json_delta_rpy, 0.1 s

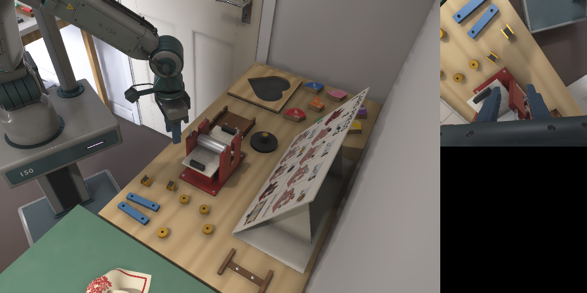R 392 290 159, -1 0 -100, -99 15 1, 38. Base. Camera 963 11 753, -56 42 -71, 58 82 3

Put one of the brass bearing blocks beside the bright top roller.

{"arm": {"position": {"x": -0.8, "y": -13.0, "z": -9.1}, "rotation": {"roll": 0.0, "pitch": 0.1, "yaw": 4.0}}}
